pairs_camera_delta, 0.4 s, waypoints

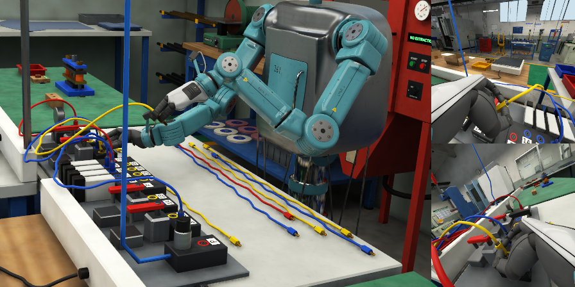R -345 11 1929, -84 44 -32, -47 -28 84, 2, tips 19 34 107, 18 58 108, 6 44 65. L -148 -58 1614, -66 61 44, 38 -23 89, 2, tips 18 -34 106, 19 -57 107, 7 -45 63. Base. Camera 633, 6 -96 -28

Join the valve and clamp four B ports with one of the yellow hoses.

R: position x=+1 y=+12 z=+3 rotation rx=+0.8 ry=+0.1 rz=+0.1 grip=-2 thumb thumb_x=+0 thumb_y=+18 thumb_z=-12 index index_x=+4 index_y=-17 index_z=-10 middle middle_x=+0 middle_y=+0 middle_z=-1 | L: position x=-1 y=+0 z=+0 rotation rx=-0.1 ry=+0.0 rz=+0.4 grip=-2 thumb thumb_x=+1 thumb_y=-9 thumb_z=-5 index index_x=+1 index_y=+9 index_z=-4 middle middle_x=+0 middle_y=+1 middle_z=+1 | base forward=+0 left=+0 turn_left=+0.0
